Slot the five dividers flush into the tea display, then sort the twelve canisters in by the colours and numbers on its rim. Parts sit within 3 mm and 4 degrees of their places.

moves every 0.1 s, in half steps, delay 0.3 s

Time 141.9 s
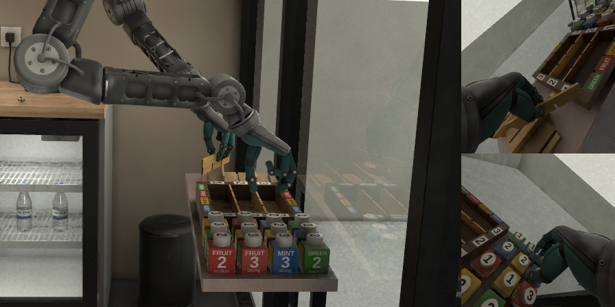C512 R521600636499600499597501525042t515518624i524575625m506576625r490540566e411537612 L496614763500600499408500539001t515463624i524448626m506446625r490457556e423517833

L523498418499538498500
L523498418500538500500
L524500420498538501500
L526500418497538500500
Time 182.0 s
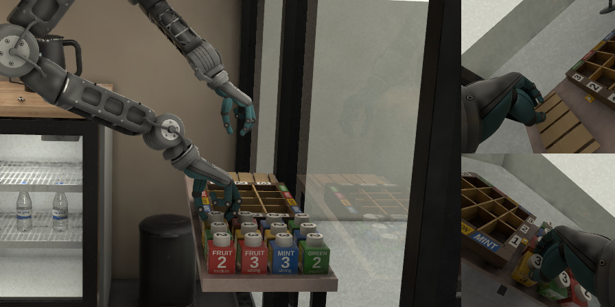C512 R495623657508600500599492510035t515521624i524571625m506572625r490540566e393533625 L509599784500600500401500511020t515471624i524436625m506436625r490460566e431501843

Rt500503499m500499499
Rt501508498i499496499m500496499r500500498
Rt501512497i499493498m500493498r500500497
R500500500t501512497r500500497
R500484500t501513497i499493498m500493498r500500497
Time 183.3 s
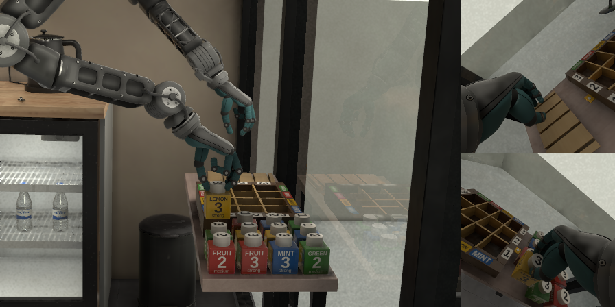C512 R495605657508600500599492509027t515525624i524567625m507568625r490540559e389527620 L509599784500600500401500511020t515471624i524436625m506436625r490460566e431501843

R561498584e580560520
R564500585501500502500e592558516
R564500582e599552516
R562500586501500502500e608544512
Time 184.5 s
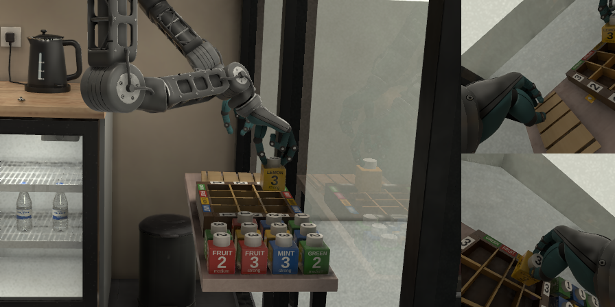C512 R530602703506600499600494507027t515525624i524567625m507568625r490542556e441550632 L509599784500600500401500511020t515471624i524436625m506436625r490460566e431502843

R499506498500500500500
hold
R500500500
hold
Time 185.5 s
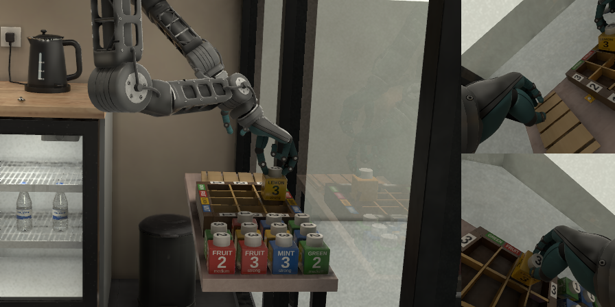C512 R531608704506600500600494507027t515525624i524567625m507568625r490542556e445550633 L509599784500600500401500511020t515471624i524436625m506436625r490460566e431501843

R500526500e515498494
R500532500e525496487
R500536497e518498495
R500536500e508500504
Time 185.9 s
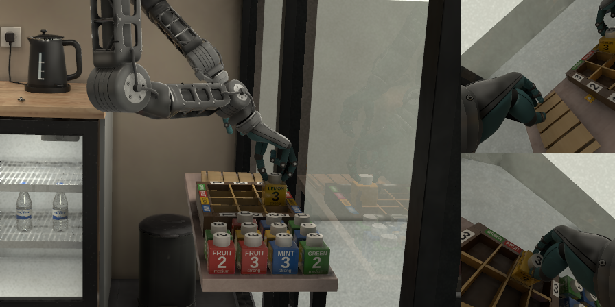C512 R531612704508600498600493507027t515525624i524567625m507568625r490542556e444550634 L509599784500600500401500511020t515471624i524436625m506436625r490460566e431501843

R498526501e505500507
R501514502t501510498i499495499m499495499r500501500
R500506500t500503500i500498500m500498500
R500500500t500499500i500501500m500501500r500499500
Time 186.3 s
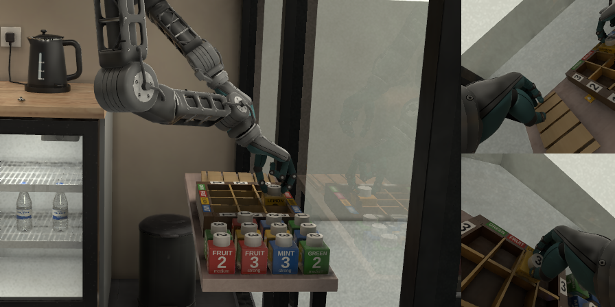C512 R531619704508600498599492507027t515525624i524567625m507568625r490542556e448550633 L509599784500600500401500511020t515471624i524436625m506436625r490460566e431501843

Rt500497500i500503500m501503500r500499500
Rt500496500i500504500m500504500
hold
Rt500499500i500503500m500502500r500499503
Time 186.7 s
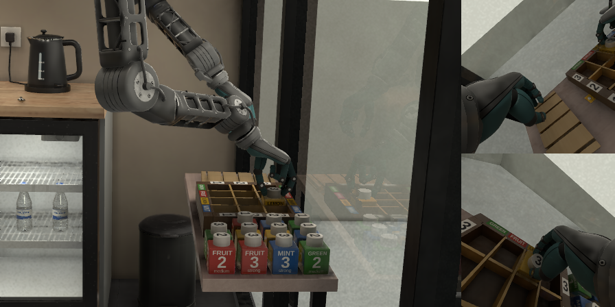C512 R531620704508600498599492507030t515523624i524568626m506569626r490542556e448550633 L509599784500600500401500511020t515471624i524436625m506436625r490460566e431501843

R500496500r500499505
R500482500r500499507
R500466500r500499506
R499454498r500500504
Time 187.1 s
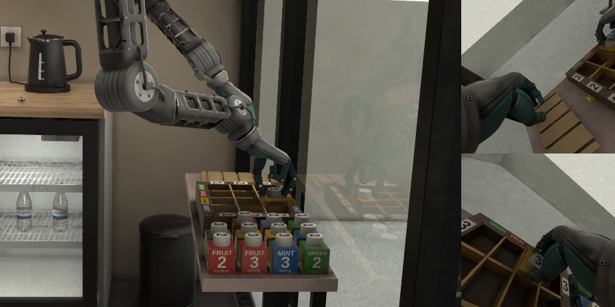C512 R531620704508600498599492507037t515520624i524572626m507573626r490541558e448550633 L509599784500600500401500511020t515471624i524436625m506436625r490460566e431501843

R496448491t500497500i500503500m500503500r500500502
R485460464r500500501
R473478436r500500501
R463492416e466480419
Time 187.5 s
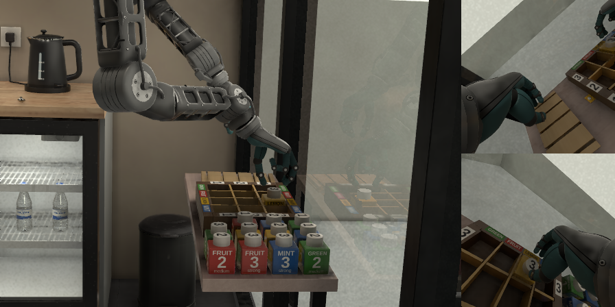C512 R531614704508600498599492507037t515520624i524573626m507573626r490540564e447549632 L509599784500600500401500511020t515471624i524436625m506436625r490460566e431501843

R462498407502500499500e463472411
R463500404e460464411
R458502405e461456415
R458502405e463448419
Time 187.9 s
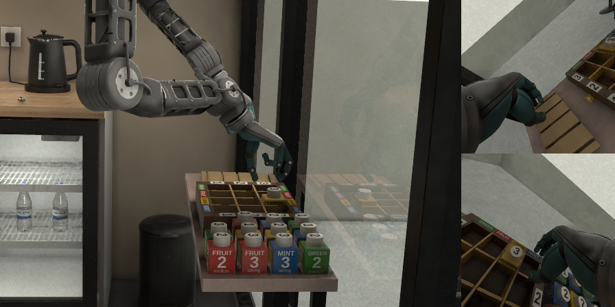C512 R524608689508600498599492507043t515518624i524576626m507576626r490540566e442547619 L509599784500600500401500511020t515471624i524436625m506436625r490460566e431501843

R462502410e467446425
R469512427e474456445
R479524449e483472468
R490532475e491492491
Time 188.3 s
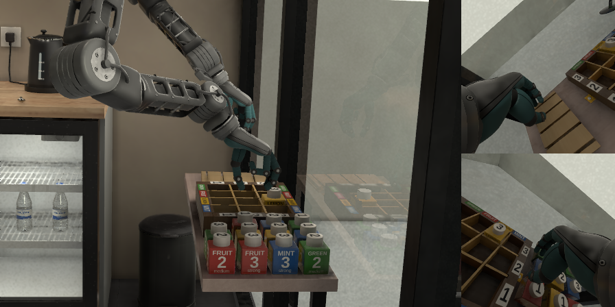C512 R517608671508600499599492507043t515518624i524576626m507576626r490540566e433537600 L509599784500600500401500511020t515471624i524436625m506436625r490460566e431501843

R497532492e496506508
R498520501e499506508
Re500502503
hold
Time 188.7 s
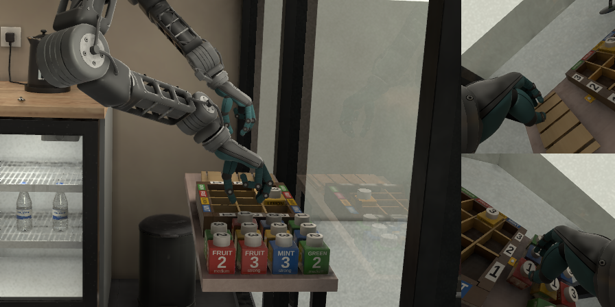C512 R512612659508600499599492507043t515518624i524576626m507576626r490540566e429531592 L509599784500600500401500511020t515471624i524436625m506436625r490460566e431501843

R500500500502500499500
hold
hold
hold
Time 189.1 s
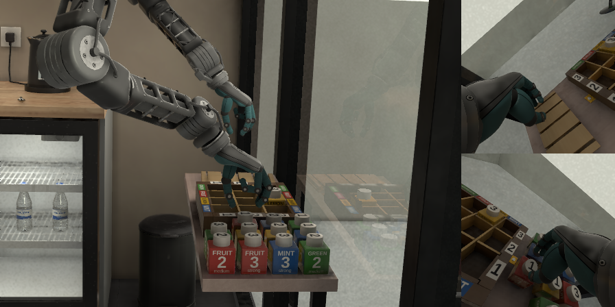C512 R511615659508600499599492507043t515518624i524576626m507576626r490540566e429532593 L509599784500600500401500511020t515471624i524436625m506436625r490460566e431501843

R503514500
R503530498499500498500
R502536499
R500532500t500506500i500494500m499494500
R500520500
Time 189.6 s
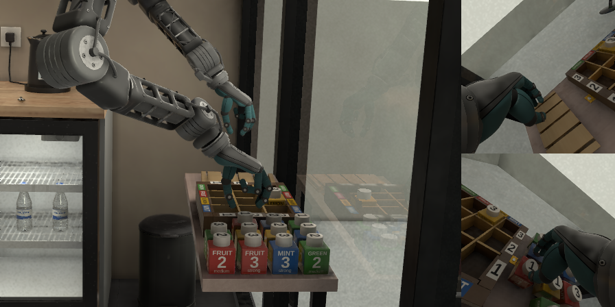C512 R511615659509600500599491507043t515518624i524576626m507576626r490540566e429532594 L509599784500600500401500511020t515471624i524436625m506436625r490460566e431501843

R500510500t500505500i500494500m500494500
Rt500504500i500494500m500494500
Rt500504500i500494500m500494500
Ri500499499m500500499
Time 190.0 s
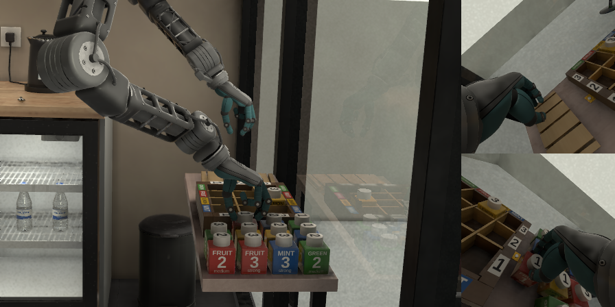C512 R512622659509600499599491507037t515521624i524572626m506573626r490540566e428534597 L509599784500600500401500511020t515471624i524436625m506436625r490460566e431501843

Rt501504499i499497499m500498498
Rt501509498i499495499m500495498r500500498
Rt501512497i499492498m500492498r500500497
R500500500t501513497r500500497
R497486500i499492498m500493498r500500497
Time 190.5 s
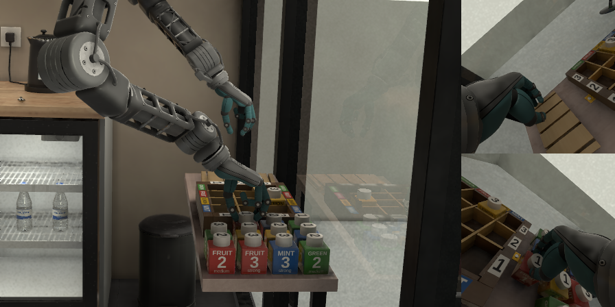C512 R512623659509600499599491507029t515524624i524568626m506569625r490540566e428534597 L509599784500600500401500511020t515471624i524436625m506436625r490460566e431501843

R499464498r500500497
R502436499i499493499r500500497e505478469
R501418502e508472463
R498428511r500501497
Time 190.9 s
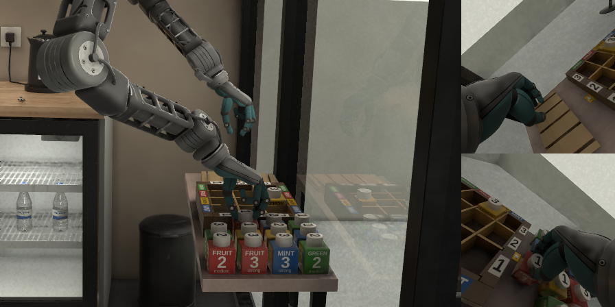C512 R512620659509600499599491507027t515524624i524566625m506567625r490540562e428534597 L509599784500600500401500511020t515471624i524436625m506436625r490460566e431501843

R494450526
R488472557
R482488586t502513497r500501498
R478496601500498500500
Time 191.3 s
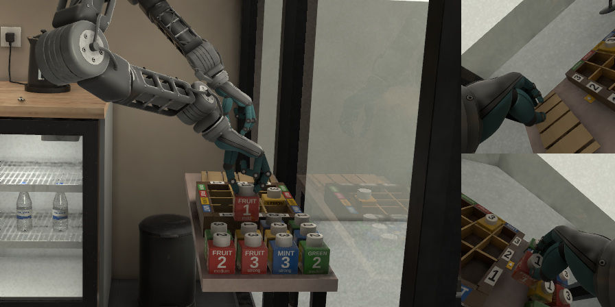C512 R512607659509600499599491507027t515524624i525566626m506567625r490541559e429529591 L509599784500600500401500511020t515471624i524436625m506436625r490460566e431501843

R477500604e500546573
R478500601500498503500
R477498604
R477500604
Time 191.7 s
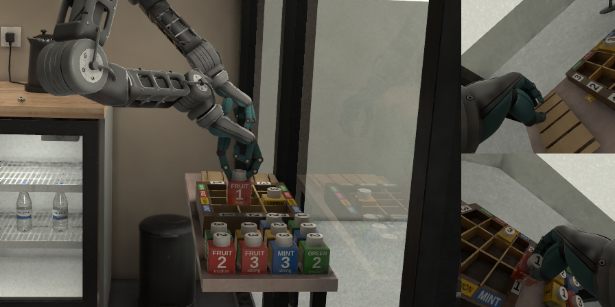C512 R507603679509600499599491507027t515524624i525566626m506567625r490542556e427537601 L509599784500600500401500511020t515471624i524436625m506436625r490460566e431501843

R476502602
R478504594500498500500e504520575
R481508581e509514565
R491516553
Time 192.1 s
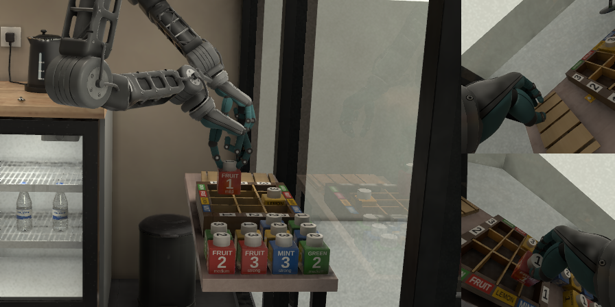C512 R502603702508600499599492508027t515524624i525566626m506567625r490542556e427546619 L509599784500600500401500511020t515471624i524436625m506436625r490460566e431501843

R494524526
R497518507
hold
hold
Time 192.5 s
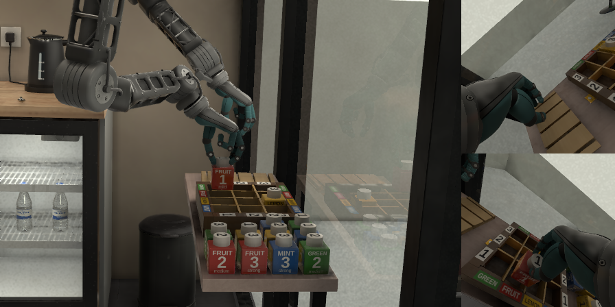C512 R499606717508600499599492509027t515524624i525566626m506567625r490542556e428549633 L509599784500600500401500511020t515471624i524436625m506436625r490460566e431501843

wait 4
R500506500501498502500
R499514498503498500500
R499518498
R499520498
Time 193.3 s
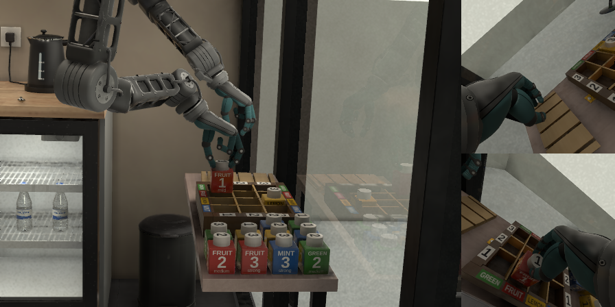C512 R499607717508600499599492509027t515524624i525566626m506567625r490542556e428549634 L509599784500600500401500511020t515471624i524436625m506436625r490460566e431501843

R500526500
R500534500
R500536500
R500534500
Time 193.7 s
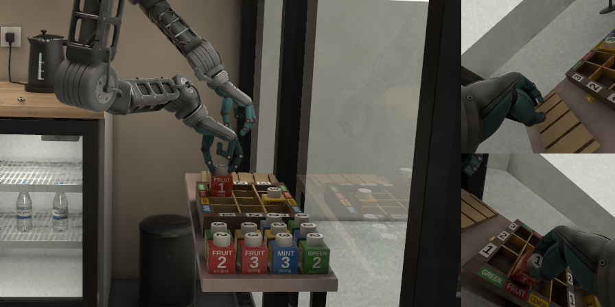C512 R498611717508600500599492510027t515524624i525566626m506567625r490542556e428549634 L509599784500600500401500511020t515471624i524436625m506436625r490460566e431501843

R500526500
R500516500t500510498i499495498m500496499r500501500
Rt500503500i500498500m500499500
Rt500499500i500501500m500501500r500499500
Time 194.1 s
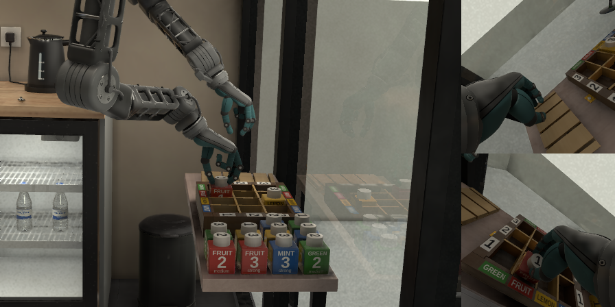C512 R498619717508600500599492510027t515524624i525566626m506567625r490542556e429549635 L509599784500600500401500511020t515471624i524436625m506436625r490460566e431501843

Rt500497500i500503500m500503500r500499500
Rt500495500i500505500m500505500
R500500500
Rt500499500i500505500m500503500r500499503
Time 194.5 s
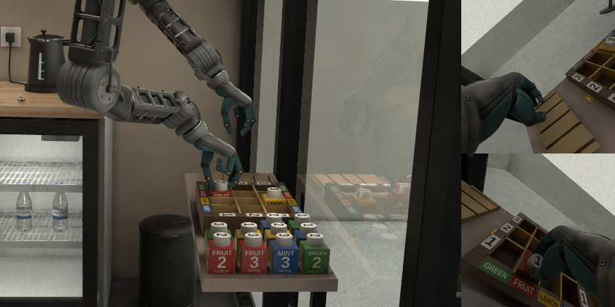C512 R499620717508600500599492510029t515523625i525567626m506568626r490543556e429549636 L509599784500600500401500511020t515471624i524436625m506436625r490460566e431501843

Rt500501500i499503500r500499505
Rr500499507
Rt500501500i499500500r500499506
Rr500500505
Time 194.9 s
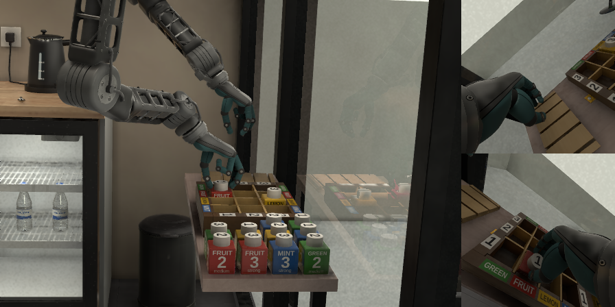C512 R498620717508600500599492510039t515519624i525573626m507573626r490541557e429549636 L509599784500600500401500511020t515471624i524436625m506436625r490460566e431501843

R501500502r500500503
hold
hold
hold
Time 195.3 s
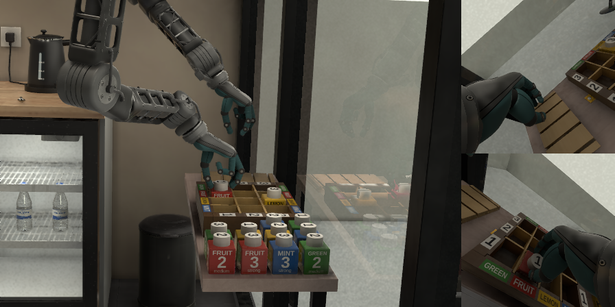C512 R499620717508600500599492510038t515520624i524574626m507573626r490540565e429549636 L509599784500600500401500511020t515471624i524436625m506436625r490460566e431501843

R500482500
R499464498e499498488
R503454493e500498483
R509454484t500498500i500502500m500503500
R520466459
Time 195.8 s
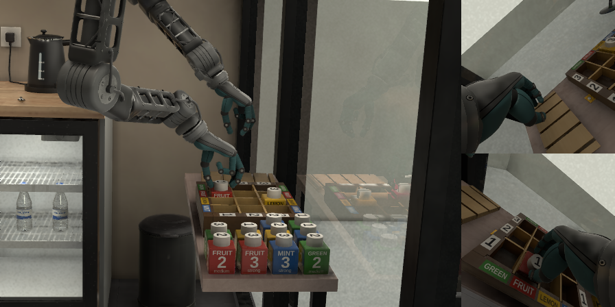C512 R499620717508600500599492510038t515520624i524574626m507573626r490540566e429549636 L509599784500600500401500511020t515471624i524436625m506436625r490460566e431501843

R533484428t500498500
R543494411
R545498408e517482430
R545500408e520480427
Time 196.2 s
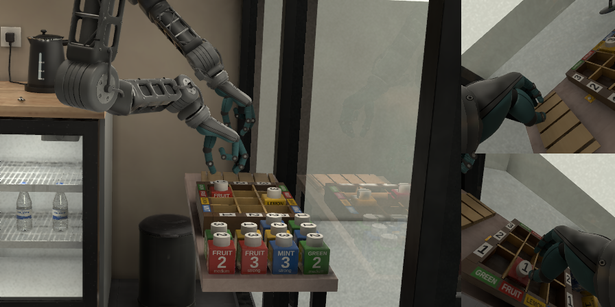C512 R500610715508600501599492510040t515519624i524575626m507575626r490540566e429549630 L509599784500600500401500511020t515471624i524436625m506436625r490460566e431501843

R546500405499502498500e520476430
R546500405
R547502406
R547500406
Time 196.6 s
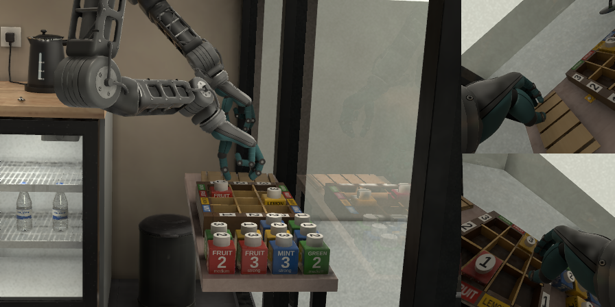C512 R510609693508600500599492510043t515518624i524576626m507576626r490540566e432545615 L509599784500600500401500511020t515471624i524436625m506436625r490460566e431501843

R545500408
R539508419
R531516437e517478469
R518526463e512490486
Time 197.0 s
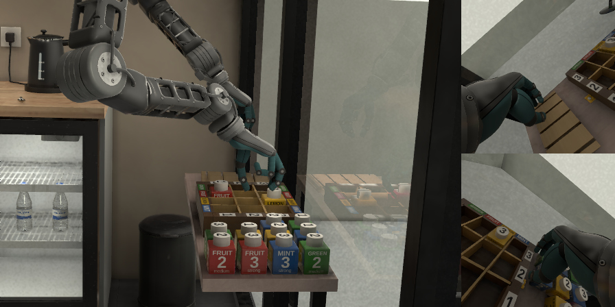C512 R521609672508600500599492509043t515518624i524576626m507576626r490540566e436538601 L509599784500600500401500511020t515471624i524436625m506436625r490460566e431501843

R507528485
R497520500
hold
R500500500
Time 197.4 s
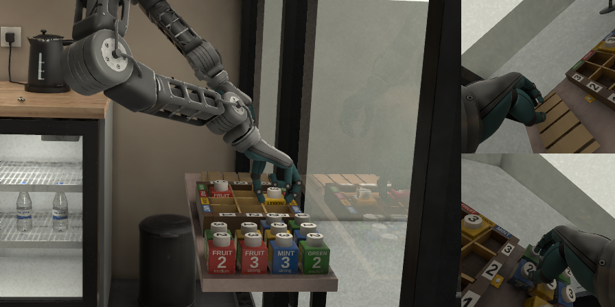C512 R528612658508600500599492509043t515518624i524576626m507576626r490540566e439534594 L509599784500600500401500511020t515471624i524436625m506436625r490460566e431501843

hold
hold
R502516499
R502530499
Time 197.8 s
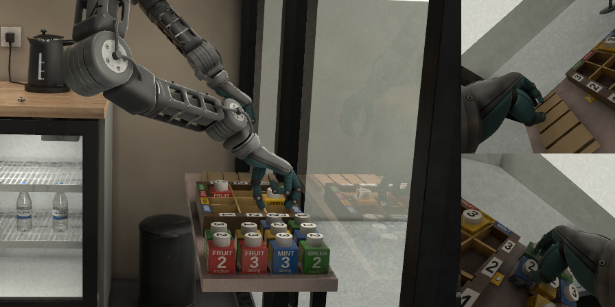C512 R527615657508600500599492509043t515518624i524576626m507576626r490540566e439534595 L509599784500600500401500511020t515471624i524436625m506436625r490460566e431501843

R500534500
R500532500499500498500t500506500i500493500m500494500
R500522497
Rt500505500i500493500m500494500
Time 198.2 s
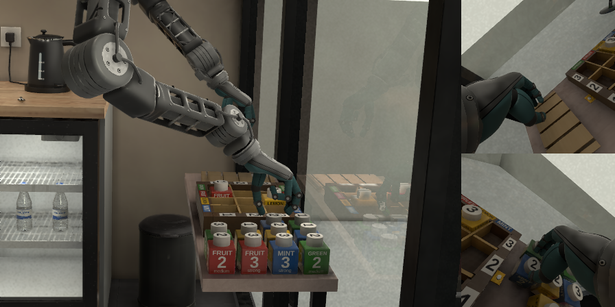C512 R528619657508600500599492509043t515518624i524576626m507576626r490540566e439535597 L509599784500600500401500511020t515471624i524436625m506436625r490460566e431501843

Rt500505500i500493500m500494500
R500502500i500495500m500494500
Rt500502499i500497499m500498499
Rt501508498i499495498m500497498r500500499
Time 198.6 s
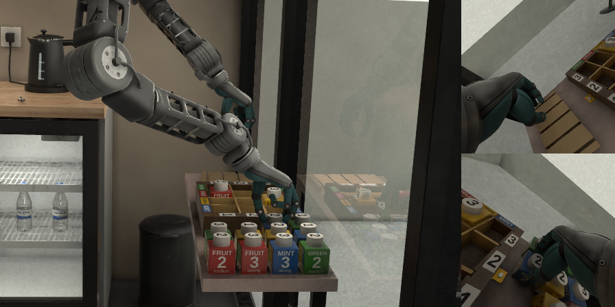C512 R528622657509600499599491509031t515523625i524569626m507570626r490540566e439537599 L509599784500600500401500511020t515471624i524436625m506436625r490460566e431501843

Rt501513497i499493498m500495498r500500497
Rt501514497i499493498m499494498
R500500500t501514497i499492498r500500497
R500488500t501513497r500500497
R500470500m500494498
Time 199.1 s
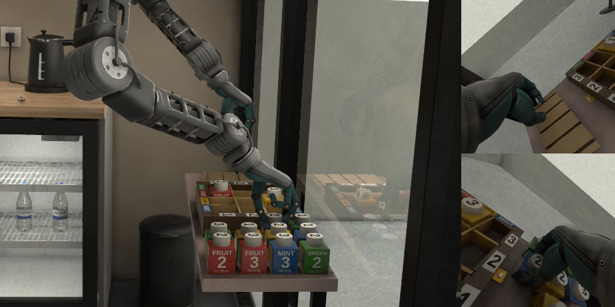C512 R528623657509600499599491509028t515524624i524566626m507568625r490540564e439537599 L509599784500600500401500511020t515471624i524436625m506436625r490460566e431501843

R498446504r500500497
R495430513e503482476
R486438536500502500500r500501497e503496493
R479454561
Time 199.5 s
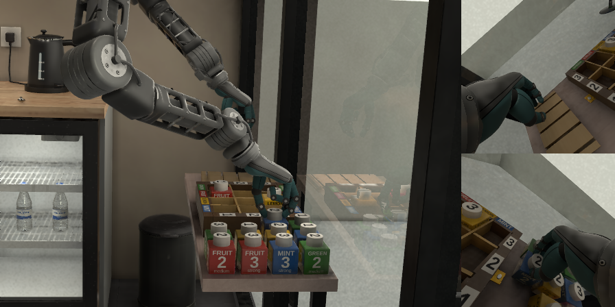C512 R528620657509600499599491509027t515524624i524566626m506567625r490540561e438536598 L509599784500600500401500511020t515471624i524436625m506436625r490460566e431501843

R471474581500502503500
R470488587r500501499
R472498583
R474504572
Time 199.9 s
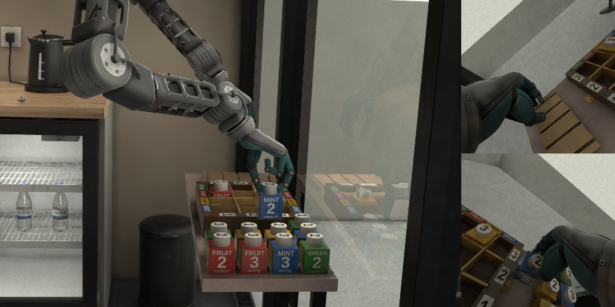C512 R524606667509600499599491508027t515524624i524566626m506567625r490541557e438536597 L509599784500600500401500511020t515471624i524436625m506436625r490460566e431502843

R481506553r500501499
R487508534
R493506515
hold
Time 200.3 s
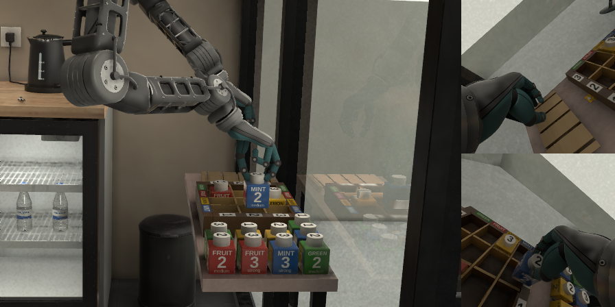C512 R518606684508600499599492507027t515524624i524566626m506567625r490542557e436543609 L509599784500600500401500511020t515471624i524436625m506436625r490460566e431501843

hold
hold
hold
hold
hold
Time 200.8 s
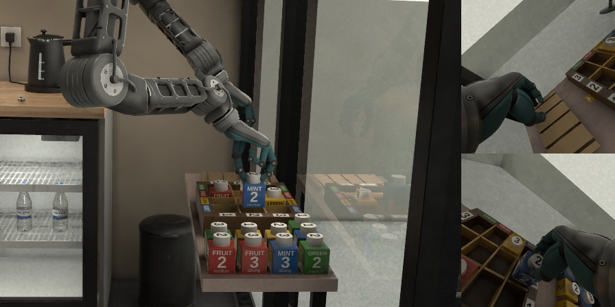C512 R517607687508600499599492507027t515524624i524566626m506567625r490543556e435544613 L509599784500600500401500511020t515471624i524436625m506436625r490460566e431501843

R500506500500504500500
R498514501e502502506
R498518501500504500500e503500505
R502520499
R501528502
R501532502
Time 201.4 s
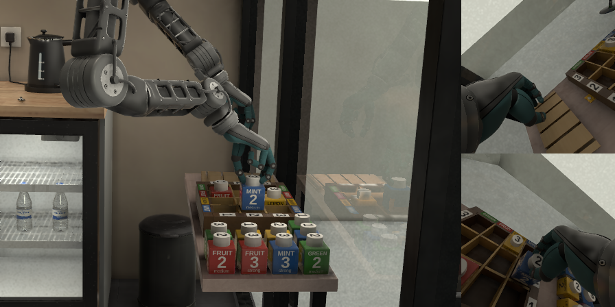C512 R516609687508600498600492505027t515524624i524566626m506567625r490543556e435545614 L509599784500600500401500511020t515471624i524436625m506436625r490460566e431501843

R500536500
R500536500
R500526500
R500516500t501510498i499494499m500496499
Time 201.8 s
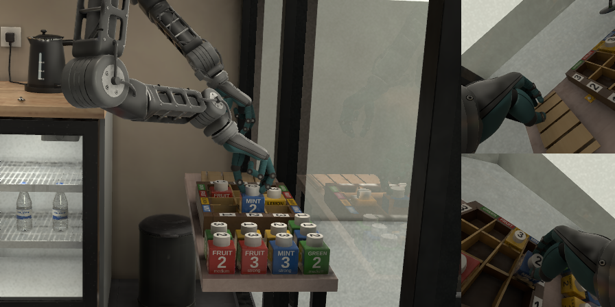C512 R517614687508600498600492504027t515524624i524566626m506567625r490543556e435545615 L509599784500600500401500511020t515471624i524436625m506436625r490460566e431501843

Rt500503500i500498500m500499500
R500500500t500499500i500501500m500501500
Rt500497500i500503500m500503500
Rt500496500i500505500m500505500
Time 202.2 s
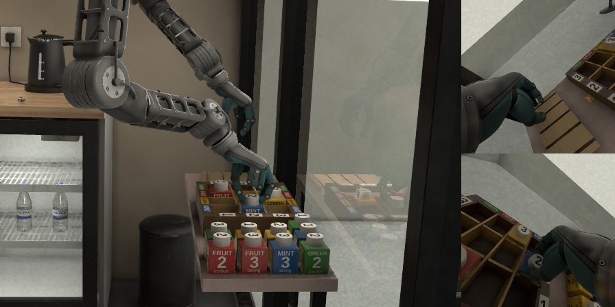C512 R517620687508600498600492505027t515524624i524566626m506568625r490543556e435546617 L509599784500600500401500511020t515471624i524436625m506436625r490460566e431501843

hold
Rt500499500i500504500r500499503
R500498500r500498506
R500484500t501501500r500497507
R500468500i500500499r500499505
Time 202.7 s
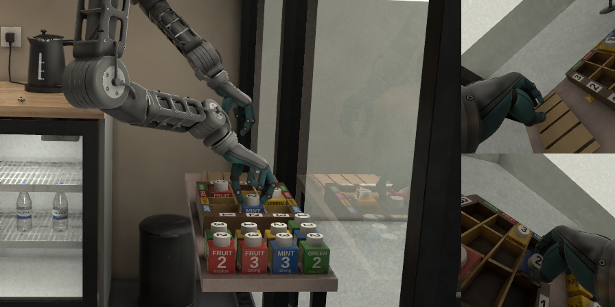C512 R517621687508600498600492505037t514520624i524571626m506573626r490543556e435546617 L509599784500600500401500511020t515471624i524436625m506436625r490460566e431501843

R502456496r500500504
R509454489t500497500i500503500m500503500r500500503
R530466469500498500500e519488467
R548482450e532484458
